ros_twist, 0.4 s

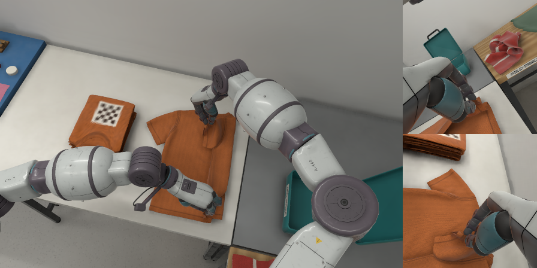R 838 -310 80, -26 -26 -93, 66 66 -36, 0, tips 20 54 151, 29 70 155, 5 66 153. L 532 -284 66, -8 -30 -95, 24 92 -31, 0, tips 21 -53 151, 30 -70 154, 6 -66 152. Base. Camera 295 -201 986, 47 -8 -88, -3 -100 7

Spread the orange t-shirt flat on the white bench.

right_twist: {linear: {x: 0.001, y: 0.003, z: -0.052}, angular: {x: -0.01, y: 0.04, z: -0.11}}
right_gripper: {position: 0.000}
right_thumb: {thumb_x: 0.000, thumb_y: 0.000, thumb_z: 0.000}
right_index: {index_x: 0.000, index_y: 0.000, index_z: 0.000}
right_middle: {middle_x: 0.000, middle_y: 0.000, middle_z: 0.000}
left_twist: {linear: {x: 0.002, y: 0.004, z: -0.026}, angular: {x: -0.02, y: 0.01, z: 0.00}}
left_gripper: {position: 0.000}
left_thumb: {thumb_x: 0.000, thumb_y: 0.000, thumb_z: 0.000}
left_index: {index_x: 0.000, index_y: 0.000, index_z: 0.000}
left_middle: {middle_x: 0.000, middle_y: 0.000, middle_z: 0.000}
cmd_vel: {linear: {x: 0.000, y: 0.000}, angular: {z: 0.000}}
